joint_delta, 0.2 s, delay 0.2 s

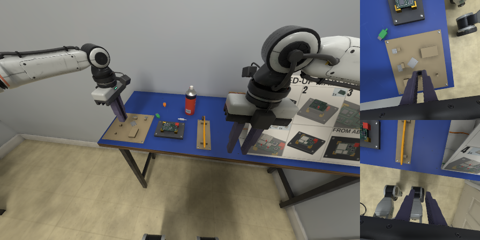R joints 103 44 -88 118 -73 96 -100, 360 -158 932, -8 1 -100, -9 -100 0, 30. L joints 100 41 -104 78 99 -85 117, 549 274 861, 0 0 -100, -99 14 0, 12. Torso joints 282. Base. Head 2 45. Camera 151 3 1253, 71 2 -71, 4 -100 0

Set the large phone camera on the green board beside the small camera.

L506372505495519505631498 B500500500
